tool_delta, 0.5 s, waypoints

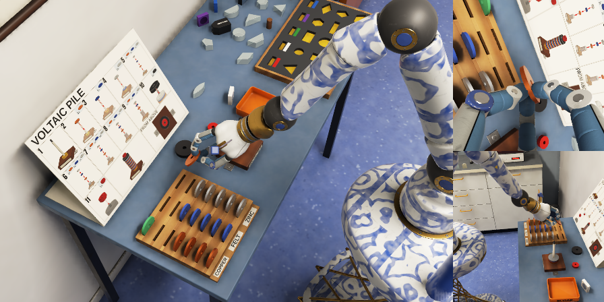R -68 1026 709, -71 70 6, -17 -25 95, 1, tips 0 -7 146, 10 6 146, -6 2 145. Base. Camera 1171, 0 82 57, 100 0 0

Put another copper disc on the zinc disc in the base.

R405566422483562482501t500512493i482489488m517493489
